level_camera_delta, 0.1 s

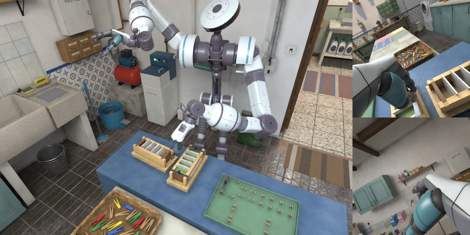R -438 355 1216, -85 30 -44, -52 -39 75, 119, tips 21 -14 152, 30 130 154, 6 130 155. L -38 846 886, -12 99 8, 56 0 83, 1, tips 22 -46 153, 30 -66 154, 5 -69 155. Base. Camera 1024, -3 58 81, 100 5 0

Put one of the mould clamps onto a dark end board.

R500500500500500500500 L455502526501502503499t500492498i500504498m501505498 B500500500
